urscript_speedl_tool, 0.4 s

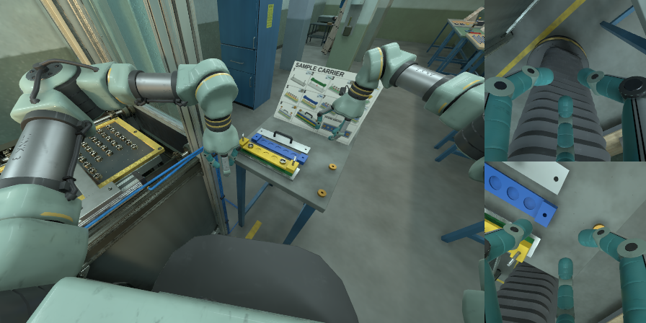R 330 372 493, -12 99 8, 79 15 -60, 48, tips 0 -47 147, 21 12 146, -21 13 146. L -54 369 321, 1 100 1, 72 -1 69, 31, tips 0 24 146, 21 -11 146, -20 -11 146. Base. Head 8 47. Camera 532, 0 74 68, 100 0 0

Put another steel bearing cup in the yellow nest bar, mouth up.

speedl(in_tool([-0.001, -0.001, 0.000, 0.00, 0.00, 0.00]), a=5) # right
rq_move(169) # right
set_thumb([0.000, 0.000, 0.000]) # right
set_index([0.000, 0.000, 0.000]) # right
set_middle([0.000, 0.000, 0.000]) # right
speedl(in_tool([0.193, -0.204, -0.014, 0.01, 0.02, -0.45]), a=5) # left
rq_move(200) # left
set_thumb([0.000, 0.000, 0.000]) # left
set_index([0.000, 0.000, 0.000]) # left
set_middle([0.000, 0.000, 0.000]) # left
set_base([0.000, 0.000, 0.000])
set_head([0.00, 0.00])
